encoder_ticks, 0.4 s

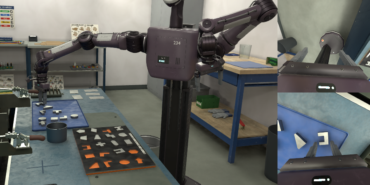R joints 73 91 -117 40 -58 32 -106, 177 -789 30, 0 0 -100, -42 -91 0, 44. L joints 164 46 -142 141 -73 49 -154, 267 234 281, -25 8 -96, 64 -73 -23, 110. Torso joints 684. Base. Camera 1763 435 621, -91 -34 -26, -36 93 4
2881,3079,716,2507,1386,2413,838,44,3919,2575,434,3649,1221,2611,296,110,684,0,0,2048

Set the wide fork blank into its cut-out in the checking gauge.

2861,3067,699,2502,1417,2437,864,4,3919,2575,434,3650,1221,2611,296,110,684,0,0,2048
